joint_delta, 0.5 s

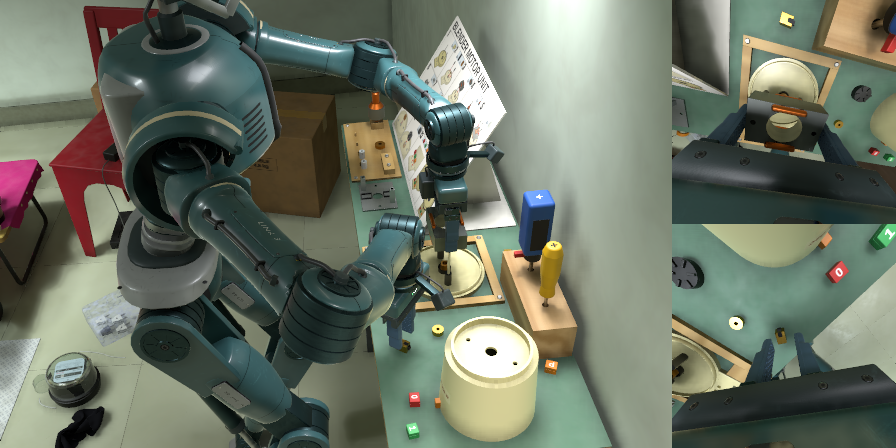R joints 87 62 -116 127 -109 69 -73, 329 -243 843, 0 0 -100, -61 -79 0, 30. L joints 72 1 -79 81 70 -97 76, 435 -71 914, 0 -1 -100, -1 -100 1, 88. Torso joints 408. Base. Camera 217 -1039 1734, 2 78 -63, 99 -8 -7

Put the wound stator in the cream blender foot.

R500500500501499500501500 L493502495499493507499490 B500500500
